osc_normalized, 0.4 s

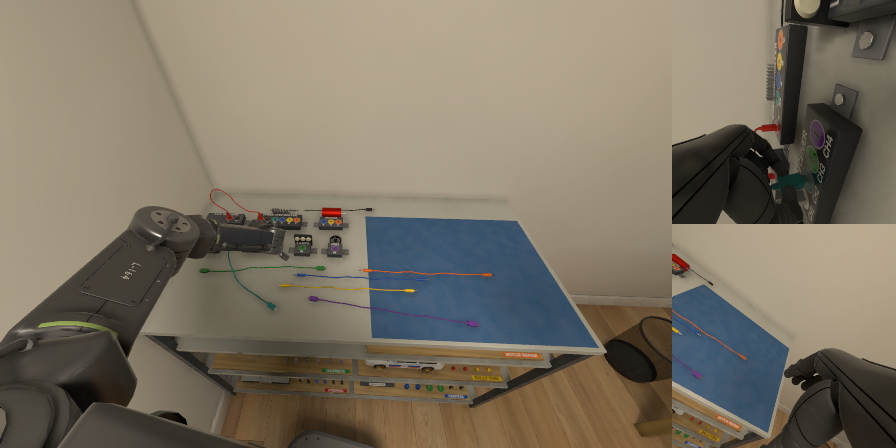R 344 -420 371, 0 0 -100, 100 1 0, 81, tips 13 -10 103, 18 89 104, 3 90 105, -11 90 102, -24 88 86. L 610 412 39, -6 71 -70, -99 -13 -4, 3, tips 15 -28 91, 16 -48 92, 6 -38 53, -9 -36 47, -19 -35 43. Base. Head 13 46. Camera 131 16 684, 68 15 -72, 22 -98 0

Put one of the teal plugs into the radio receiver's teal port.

[-0.002, -0.004, -0.001, 0.000, 0.000, 0.000, -1.00, 0.000, 0.000, 0.000, 0.000, 0.000, 0.000, 0.000, 0.000, 0.000, 0.000, 0.000, 0.000, 0.000, 0.000, 0.000, -0.011, 0.005, -0.050, 0.012, -0.078, 0.003, 1.00, 0.000, 0.000, 0.000, 0.004, 0.006, -0.007, 0.000, 0.000, 0.000, 0.000, 0.000, 0.000, 0.000, 0.000, 0.000, 0.000, 0.000, 0.000, 0.000, 0.000]
